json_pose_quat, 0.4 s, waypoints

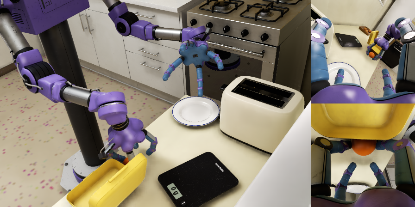R 687 -325 26, 2 21 -98, -64 76 14, 75, tips 0 -51 178, 52 4 178, 0 43 176, -43 0 176. L 749 3 204, 36 -93 -8, -21 -17 96, 195, tips 0 110 179, 110 0 179, 0 -110 179, -110 0 179. Camera 1239 -896 832, -49 64 -60, 84 54 -11
{"right": {"position": [0.687, -0.325, 0.026], "rotation": [0.046, -0.337, 0.936, 0.094], "gripper": 0.075, "thumb": [0.000, -0.051, 0.178], "index": [0.052, 0.004, 0.178], "middle": [0.000, 0.043, 0.176], "ring": [-0.043, 0.000, 0.176]}, "left": {"position": [0.749, 0.003, 0.204], "rotation": [0.645, 0.734, 0.040, 0.210], "gripper": 0.195, "thumb": [0.000, 0.110, 0.179], "index": [0.110, 0.000, 0.179], "middle": [0.000, -0.110, 0.179], "ring": [-0.110, 0.000, 0.179]}}

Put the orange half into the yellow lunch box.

{"right": {"position": [0.687, -0.321, 0.082], "rotation": [0.045, -0.337, 0.936, 0.096], "gripper": 0.059, "thumb": [0.000, -0.045, 0.177], "index": [0.043, -0.003, 0.177], "middle": [0.000, 0.042, 0.176], "ring": [-0.042, 0.000, 0.176]}}
